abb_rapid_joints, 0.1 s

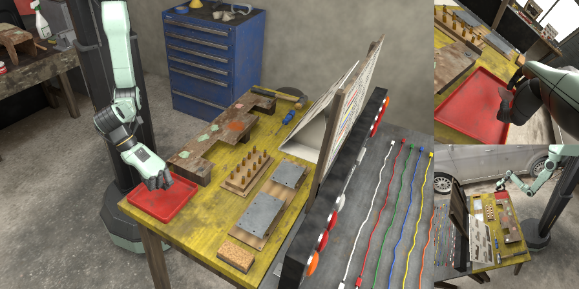R joints 29 13 104 27 -91 -42, 578 -158 883, -1 1 -100, 94 35 0, 18, tips 22 30 129, 23 81 131, 8 54 76, -14 51 67. Torso joints 665. Base. Camera 1271 -412 1628, -63 46 -63, 59 80 -1
MoveAbsJ [29.4,12.8,104.2,27.4,-91.4,-42.4], vmax, fine, tool0;
g_MoveTo 18.0;
Set_thumb [22.4,30.3,129.1];
Set_index [23.3,80.7,130.9];
Set_middle [8.0,53.9,75.5];
Set_ring [-13.6,51.5,67.4];
Set_torso [665.0];
Set_base [0.0,0.0,0.0];

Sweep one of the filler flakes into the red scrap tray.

MoveAbsJ [29.9,11.5,99.1,27.4,-85.6,-45.9], vmax, fine, tool0;
g_MoveTo 2.8;
Set_thumb [22.7,34.7,126.8];
Set_index [24.2,74.5,128.6];
Set_middle [8.1,53.2,76.2];
Set_ring [-13.6,50.7,67.9];
Set_base [0.1,0.0,0.0];
